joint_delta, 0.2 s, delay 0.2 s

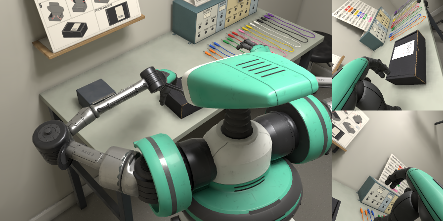R joints 54 108 -64 137 -35 -34 127, 502 -331 1052, 79 7 -61, 61 5 79, 70, tips 15 4 125, 24 89 125, 6 89 126, -10 40 66, -22 39 59. L joints 93 47 -77 128 58 -63 38, 459 9 1020, 24 -6 -97, -68 70 -21, 70, tips 15 -4 125, 23 -89 125, 6 -89 125, -10 -40 66, -21 -40 59. Torso joints 231. Base. Camera -447 402 1862, 67 -29 -68, -40 -92 0

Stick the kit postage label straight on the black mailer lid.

R499500501501502499498501t500500500i500500500m500500500r500500499l500500500 L502497499501499492506499t500500500i500500500m500500500r500500499l500500500 B500500500
